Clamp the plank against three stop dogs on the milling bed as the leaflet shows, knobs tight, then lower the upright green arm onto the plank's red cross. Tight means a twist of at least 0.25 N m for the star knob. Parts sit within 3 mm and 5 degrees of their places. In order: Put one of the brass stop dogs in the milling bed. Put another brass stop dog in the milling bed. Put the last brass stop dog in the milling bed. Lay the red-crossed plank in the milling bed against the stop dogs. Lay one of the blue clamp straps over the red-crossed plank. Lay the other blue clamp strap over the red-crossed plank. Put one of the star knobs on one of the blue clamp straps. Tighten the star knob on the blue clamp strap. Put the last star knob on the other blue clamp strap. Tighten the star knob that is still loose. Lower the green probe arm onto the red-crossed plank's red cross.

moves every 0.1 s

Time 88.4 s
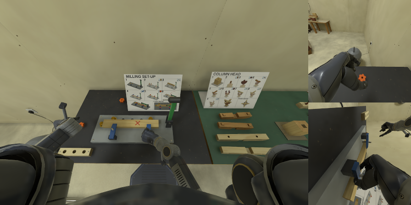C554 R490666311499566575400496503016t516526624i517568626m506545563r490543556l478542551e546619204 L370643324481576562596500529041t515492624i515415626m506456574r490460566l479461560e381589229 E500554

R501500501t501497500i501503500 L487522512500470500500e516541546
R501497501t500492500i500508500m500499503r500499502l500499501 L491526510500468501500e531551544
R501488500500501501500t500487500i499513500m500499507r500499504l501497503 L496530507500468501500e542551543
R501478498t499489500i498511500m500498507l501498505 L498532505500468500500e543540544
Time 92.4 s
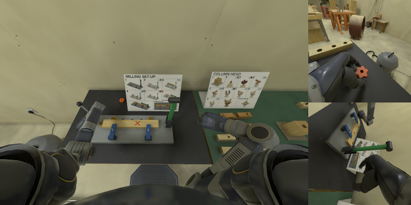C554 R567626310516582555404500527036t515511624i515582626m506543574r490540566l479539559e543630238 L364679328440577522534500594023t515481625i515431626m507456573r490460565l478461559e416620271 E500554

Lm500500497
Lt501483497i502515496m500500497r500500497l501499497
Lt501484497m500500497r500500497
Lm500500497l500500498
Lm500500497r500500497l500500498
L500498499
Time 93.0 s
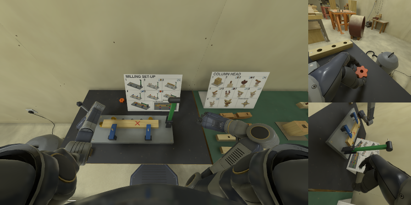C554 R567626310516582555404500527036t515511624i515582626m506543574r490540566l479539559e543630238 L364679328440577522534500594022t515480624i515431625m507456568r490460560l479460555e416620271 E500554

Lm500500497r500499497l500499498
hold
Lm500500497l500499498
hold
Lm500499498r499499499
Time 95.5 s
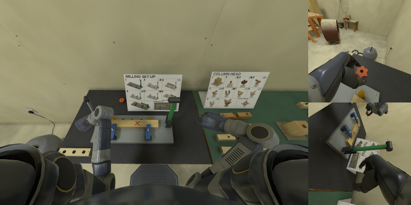C554 R567626310516582555404500527036t515511624i515582626m506543574r490540566l479539559e543630238 L395642321459577549576500564022t515480625i515431625m507455563r490457556l478458551e447631239 E500554

L554502487500516500500
L553505487500516500500
L550510487500515500500
L543515489500514500500e508489467
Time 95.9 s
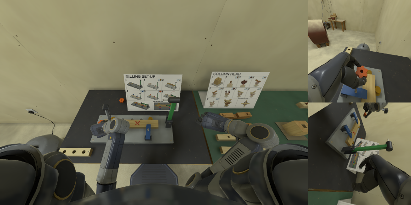C554 R567626310516582555404500527036t515511624i515582626m506543574r490540566l479539559e543630238 L422645315473577558591501542022t515480625i515431625m507455563r490457556l478458551e452627222 E500554

L527519493500510500500
L511519497500505500500
L503512499
L500503499501501499500
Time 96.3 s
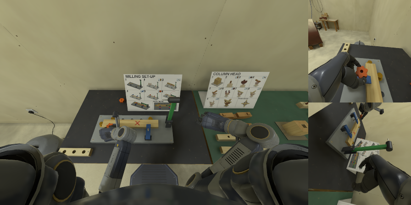C554 R567626310516582555404500527036t515511624i515582626m506543574r490540566l479539559e543630239 L429652313478577560594501533022t515480625i515431625m507455563r490457556l478458551e453624216 E500554

hold
hold
L500504499499500501500
L499508499
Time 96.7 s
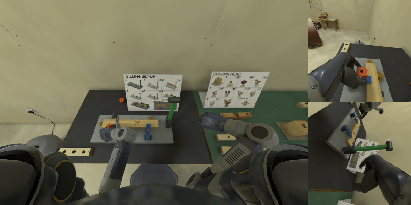C554 R567626310516582555404500527036t515511624i515582626m506543574r490540566l479539559e543630239 L429653313479577560595501532022t515480625i515431625m507455563r490457556l478458551e454624215 E500554

L499510499
L499510499
L500509499
L500507499
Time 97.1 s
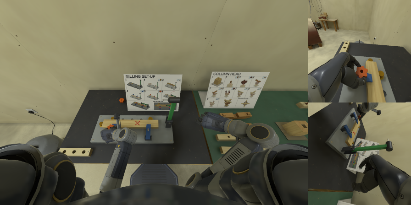C554 R567626310516582555404500527036t515511624i515582626m506543574r490540566l479539559e543630238 L429657313479577560595501532022t515480625i515431625m507455563r490457556l478458551e454624215 E500554

L500505499
L500504499
L500502499
hold
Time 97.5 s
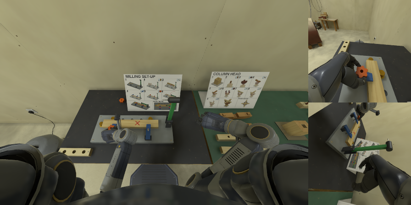C554 R567626310516582555404500527036t515511624i515582626m506543574r490540566l479539559e543630239 L429659313479577560595501532022t516480624i515431625m507455563r490457556l478458551e454624215 E500554

hold
Lt500492499i501508499
L500502499t499500500i499500500
Lt500502500i500499500
L499501500499500500500t500503500i500497500
L499500501495503500500t500504500i500497500
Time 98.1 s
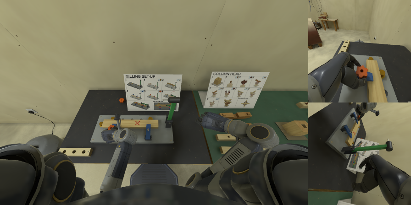C554 R567626310516582555404500527036t515511624i515582626m506543574r490540566l479539559e543630239 L429659313479578559595502532026t516483625i515428626m507455563r490457556l478458551e454624215 E500554

L499498501490507499500t500507500i500491500m500501503r500501502l500501501
L499498501484510499500t499506500i500490500m500501507r500500504l501503503
L499498502480513501500m500502507r500501504l500501504
L499498503477515502500m500501507r500503504l501502504
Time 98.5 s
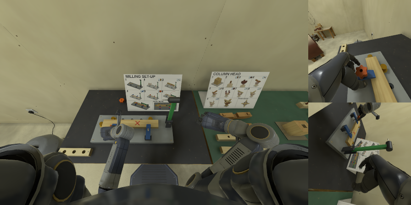C554 R567626310516582555404500527036t515511624i515582626m506543574r490540566l479539559e543630239 L429659314487591540599508514036t515489625i515418626m507457569r490458560l478460554e453626219 E500554

L500499503477515503500m500500505r500503504l501501506
L500500503477515504500r500500504
L501500503478514505500r500499504
L501499502483512505500t500499500m500500501r500500502
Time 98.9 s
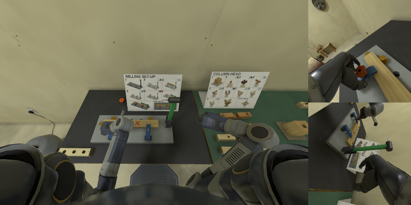C554 R567626310516582555404500527036t515511624i515582626m506543574r490540566l479539559e543630238 L429659314487598513598515491037t515489625i515418626m507457573r490459564l479461559e449629229 E500554

L502499501488509505500r500500502
L509500503494504503500r500501501
L517500507
L520500509
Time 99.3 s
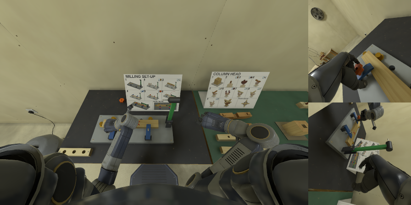C554 R567626310516582555404500527036t515511624i515582626m506543574r490540566l479539559e543630239 L433659316482598503597518481038t515489625i515415626m507457574r490460566l479461559e446630235 E500554

L520500507i500503500
L521500500i500507500
L520500491i500509500
L514500481i499511500
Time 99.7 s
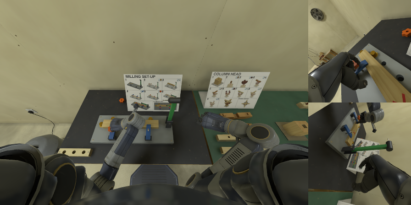C554 R567626309516582555404500527036t515511624i515582626m506543574r490540566l479539559e543630238 L443659316482598504596518480037t515488625i518416626m507457574r490460566l479461559e444631239 E500554

L506500474i498509499
R500499497 L495500473i497503499
L486500479i497498499
L479501488i497494500
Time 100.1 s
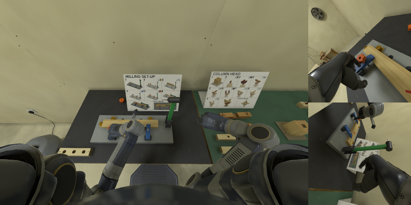C554 R567626310515582556404500527036t515511624i515582626m506543574r490540566l479539559e543630239 L440659308483598504596518480031t515488625i515427624m507457574r490460566l479461559e446629230 E500554

L477501498i498492501
L480501508i499490501
L484501516i500490501
L493500523i501493500
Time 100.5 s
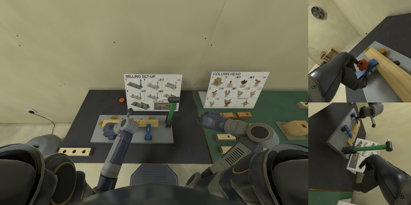C554 R567626310516582556404500527036t515511624i515582626m506543574r490540566l479539559e543630239 L433660311483598503597518482038t515488625i512415625m507457574r490460566l479461559e447629229 E500554

L502499524
L512499519i503502500
L518499511500501500500i503505500
L520499500i502508501
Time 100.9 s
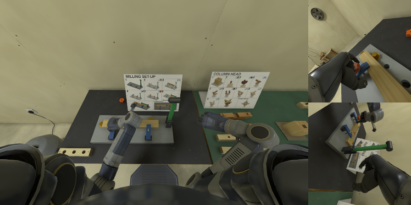C554 R567626310516582555404500527036t515511624i515582626m506543574r490540566l479539559e544630238 L438660318482598503597518481040t515488625i516410625m507457574r490460566l479461559e444631239 E500554

L520500490i501509501
L514500482i499510500
L506500475i497510500
L495501473i496505499
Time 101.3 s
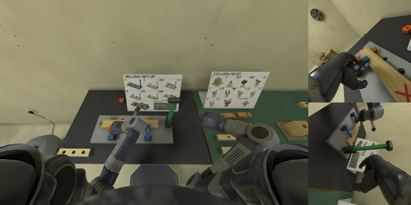C554 R567627309515582555404500527036t515511624i515582626m506543574r490540566l479539559e543630238 L443660312482598503596518479033t515488625i518423625m507457574r490460566l479461559e444630235 E500554

L486501478i497498500
L479501487i497495500
L477501498i498492500
L479501509i499490500
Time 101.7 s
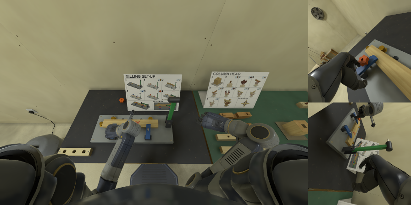C554 R567626310516582556404500527036t515511624i515582626m506543574r490540566l479539559e543630239 L436660308483598503597518481033t515488625i514424625m507457574r490460566l479461559e447629228 E500554

L484500517i500490500
L493499523i501492500
L503499523
L512499518i503501501
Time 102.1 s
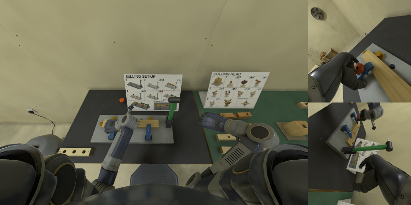C554 R567626310516582555404500527036t515511624i515582626m506543574r490540566l479539559e544630238 L435660316483598503597518481040t515488625i513410624m507457574r490460566l479461559e446630235 E500554

L518500511i502505501
L520500501i502508501
L519500492i501510501
L512500491i500512501
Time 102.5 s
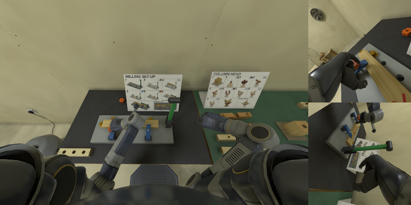C554 R567626310516582555404500527036t515511624i515582626m506543574r490540566l479539559e543630238 L442660316482598504596518480039t515488625i518413626m507457574r490460566l479461559e444631240 E500554

L504500493i499512500
hold
Li498504499
Li498500500
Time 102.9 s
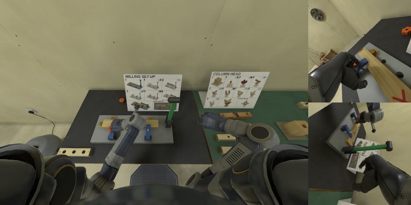C554 R567626310516582555404500527036t515511624i515582626m506543574r490540566l479539559e543630238 L443660316482598503596518480033t515488625i517423625m507457574r490460566l479461559e443631240 E500554

Li497499500
Li497497500
L499500496i497496500
L500500489i497495500
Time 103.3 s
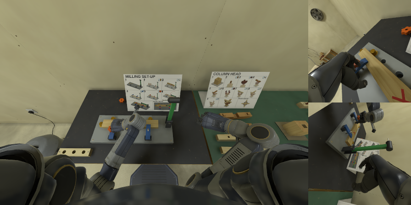C554 R567626310516582555404500527036t515511624i515582626m506543574r490540566l479539559e543630238 L443660315483598503596518480033t515488625i516424626m507457574r490460566l479461559e443631240 E500554

L500500480i497494499
L494500476i497492499
L486500478i497490499
L480501487i498489500
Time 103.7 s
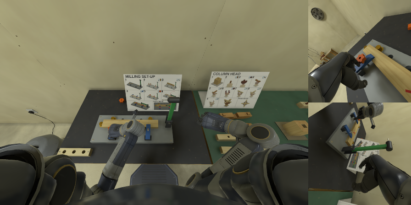C554 R567626310515582556404500527036t515511624i515582626m506543574r490540566l479539559e543630239 L440660307483598503596518480034t515488625i513422625m507457574r490460566l479461559e445629230 E500554

L477501497i499489500
L478501508i500490500
L484500516
L493500521i502496500
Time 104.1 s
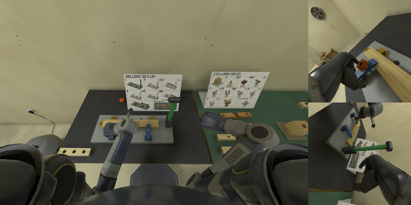C554 R567626310516582555404500527036t515511624i515582626m506543574r490540566l479539559e543630239 L433660311483598503597518481039t515488625i512411624m507457574r490460566l479461559e447629229 E500554

L502499522i502500501
L511499517i503503501
L517500510i502506501
L519500500i501508500
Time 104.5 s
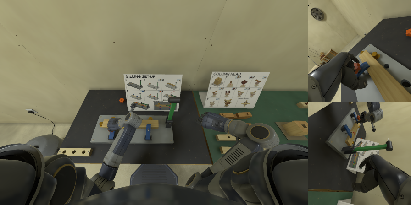C554 R567626310516582555404500527036t515511624i515582626m506543574r490540566l479539559e543630238 L438660318482598503597518481041t515488625i516409625m507457574r490460566l479461559e444631239 E500554

L519500491i500510500
L514500482i499512500
L507500475i498511500
L496501472i497506500
